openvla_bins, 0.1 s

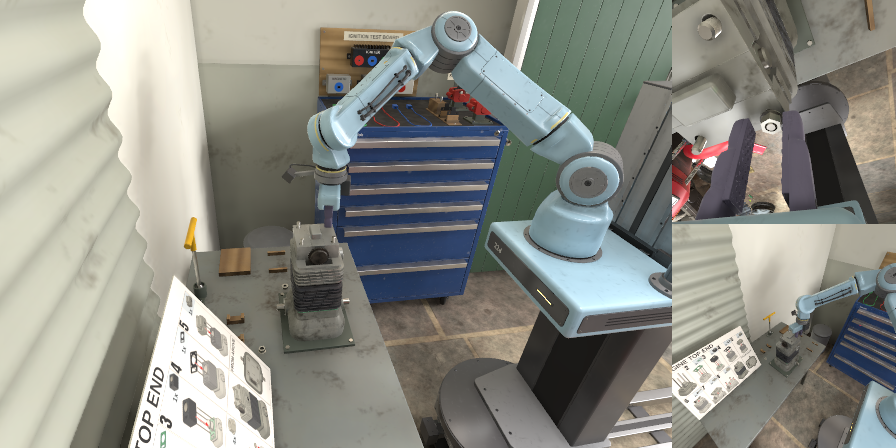R -16 -19 883, -5 86 51, 2 -51 86, 22. Camera 691, 5 -86 -51

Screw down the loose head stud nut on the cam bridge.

127 128 128 130 92 106 78
